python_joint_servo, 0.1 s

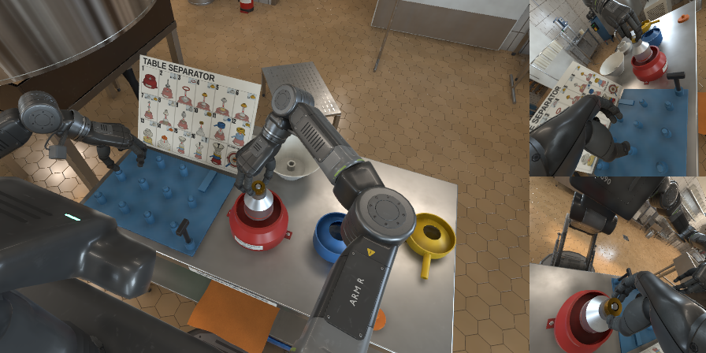R joints 94 11 -86 61 125 -98 -95, 469 -3 191, 0 0 -100, -85 52 0, 30, tips 15 23 125, 24 68 125, 6 69 125, -10 40 66, -21 39 60. L joints 25 82 -11 118 97 -67 -15, 398 333 194, 1 0 -100, -71 70 0, 42, tips 15 -18 125, 23 -75 126, 6 -75 125, -10 -40 66, -22 -39 59. Torso joints 256. Base. Camera 62 -188 810, 56 23 -79, 39 -92 1
right.servo_j([1.644, 0.190, -1.498, 1.066, 2.184, -1.712, -1.651])
right.gripper.move(0.030)
right.move_thumb(0.015, 0.023, 0.125)
right.move_index(0.024, 0.068, 0.125)
right.move_middle(0.006, 0.069, 0.125)
right.move_ring(-0.010, 0.040, 0.066)
right.move_little(-0.021, 0.039, 0.060)
left.servo_j([0.435, 1.424, -0.188, 2.065, 1.691, -1.162, -0.269])
left.gripper.move(0.042)
left.move_thumb(0.015, -0.018, 0.125)
left.move_index(0.023, -0.075, 0.126)
left.move_middle(0.006, -0.075, 0.125)
left.move_ring(-0.010, -0.040, 0.066)
left.move_little(-0.022, -0.039, 0.059)
torso.move(0.256)
base.move(0.000, 0.000, 0.000)

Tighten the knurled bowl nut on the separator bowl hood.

right.servo_j([1.649, 0.233, -1.513, 1.123, 2.200, -1.628, -1.553])
right.gripper.move(0.017)
right.move_thumb(0.016, 0.036, 0.122)
right.move_index(0.023, 0.062, 0.124)
right.move_middle(0.006, 0.065, 0.123)
right.move_ring(-0.010, 0.040, 0.064)
right.move_little(-0.021, 0.039, 0.058)
left.servo_j([0.432, 1.424, -0.189, 2.066, 1.690, -1.160, -0.269])
left.move_thumb(0.015, -0.018, 0.124)
left.move_ring(-0.010, -0.040, 0.065)
left.move_little(-0.021, -0.039, 0.059)
torso.move(0.257)
